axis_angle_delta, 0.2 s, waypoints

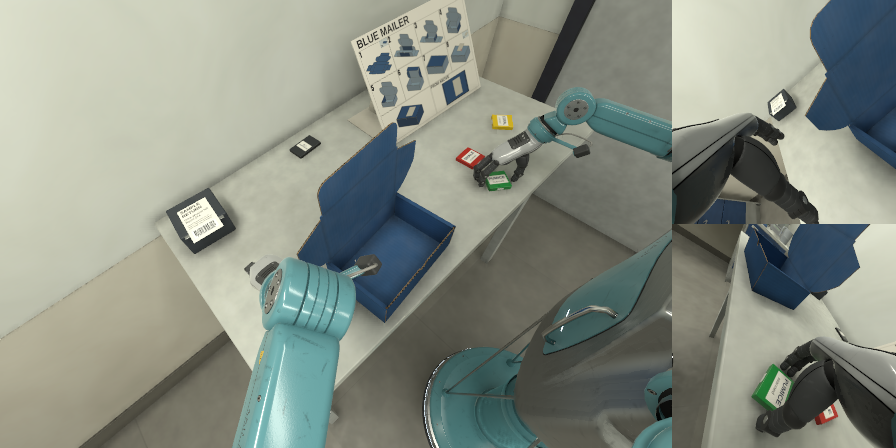R 410 -282 14, 1 1 -100, 61 79 1, 70, tips 15 3 125, 21 88 126, 4 88 125. L 437 328 202, 0 1 -100, -100 -10 0, 96, tips 15 12 123, 21 -105 125, 4 -106 126. Base. Camera 215 364 675, 48 -32 -82, -66 -75 -10

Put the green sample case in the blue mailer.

right position: 0.0 0.0 -0.2; rotation: -0.88 0.44 -0.17 0.1; gripper: 5.2; thumb: 0.0 0.4 0.0; index: 0.0 -0.4 0.0; middle: 0.0 -0.5 0.0
left position: 0.1 0.0 -0.1; rotation: 0.65 -0.45 0.61 0.2; thumb: 0.0 0.0 0.0; index: 0.0 -0.1 0.0; middle: 0.0 0.1 0.0
base: 0.0 0.0 0.0
